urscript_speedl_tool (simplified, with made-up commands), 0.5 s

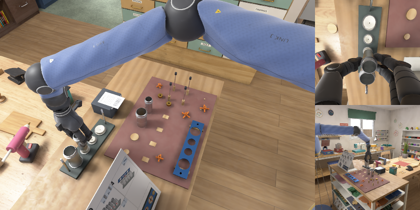R -313 784 460, 2 100 -1, 90 -2 -43, 25, tips 0 -23 176, 15 25 178, -15 24 178. Base. Camera 909, 2 77 63, 100 -2 0

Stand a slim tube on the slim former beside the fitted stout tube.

speedl(in_tool([0.002, 0.000, 0.002, 0.00, 0.00, 0.00]), a=5)
rq_move(238)
set_thumb([0.000, 0.000, 0.000])
set_index([0.000, 0.000, 0.000])
set_middle([0.000, 0.000, 0.000])
set_base([0.000, 0.000, 0.000])
